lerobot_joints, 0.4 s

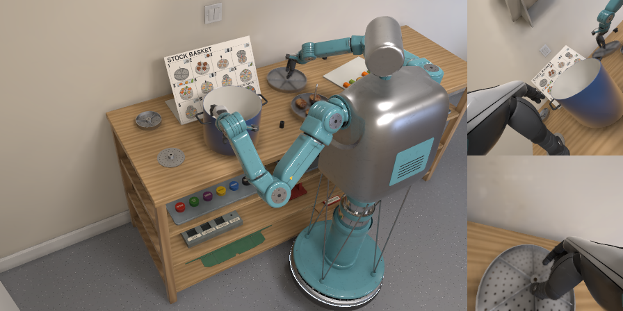R joints 95 8 -114 55 61 -53 101, 698 -87 892, 13 22 -97, 86 -50 0, 28, tips 15 17 124, 15 76 125, 6 43 74. L joints -13 44 81 122 90 -97 -18, 292 520 1092, 34 -6 -94, -93 16 -34, 96, tips 15 12 123, 21 -106 124, 4 -106 125. Torso joints 297. Base. Camera -748 1096 2128, 61 -37 -70, -49 -87 3
{"right_j1.pos": 95.3, "right_j2.pos": 7.8, "right_j3.pos": -113.9, "right_j4.pos": 54.5, "right_j5.pos": 61.0, "right_j6.pos": -52.8, "right_j7.pos": 101.4, "right_grip.pos": 29, "right_thumb_x.pos": 15.1, "right_thumb_y.pos": 17.1, "right_thumb_z.pos": 124.5, "right_index_x.pos": 15.1, "right_index_y.pos": 76.3, "right_index_z.pos": 125.3, "right_middle_x.pos": 6.1, "right_middle_y.pos": 43.3, "right_middle_z.pos": 74.0, "left_j1.pos": -12.6, "left_j2.pos": 44.1, "left_j3.pos": 80.7, "left_j4.pos": 121.9, "left_j5.pos": 90.2, "left_j6.pos": -96.8, "left_j7.pos": -18.3, "left_grip.pos": 100, "left_thumb_x.pos": 15.1, "left_thumb_y.pos": 12.0, "left_thumb_z.pos": 123.1, "left_index_x.pos": 21.2, "left_index_y.pos": -105.6, "left_index_z.pos": 124.2, "left_middle_x.pos": 4.1, "left_middle_y.pos": -106.2, "left_middle_z.pos": 125.3, "t1.pos": 296.8, "forward.pos": 0.0, "left.pos": 0.0, "turn_left.pos": 0.0}

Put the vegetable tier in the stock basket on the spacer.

{"right_j1.pos": 94.2, "right_j2.pos": 7.4, "right_j3.pos": -114.1, "right_j4.pos": 53.8, "right_j5.pos": 59.9, "right_j6.pos": -52.2, "right_j7.pos": 102.1, "right_grip.pos": 28, "right_thumb_x.pos": 14.9, "right_thumb_y.pos": 17.4, "right_thumb_z.pos": 124.5, "right_index_x.pos": 15.1, "right_index_y.pos": 75.3, "right_index_z.pos": 125.3, "right_middle_x.pos": 5.9, "right_middle_y.pos": 43.0, "right_middle_z.pos": 74.2, "left_j1.pos": -12.5, "left_j2.pos": 44.1, "left_j3.pos": 80.6, "left_j4.pos": 121.8, "left_j5.pos": 90.2, "left_j6.pos": -96.7, "left_j7.pos": -18.3, "left_grip.pos": 100, "left_thumb_x.pos": 15.1, "left_thumb_y.pos": 12.0, "left_thumb_z.pos": 123.1, "left_index_x.pos": 21.2, "left_index_y.pos": -105.6, "left_index_z.pos": 124.2, "left_middle_x.pos": 4.1, "left_middle_y.pos": -106.2, "left_middle_z.pos": 125.3, "t1.pos": 296.8, "forward.pos": -0.2, "left.pos": -0.2, "turn_left.pos": 0.0}
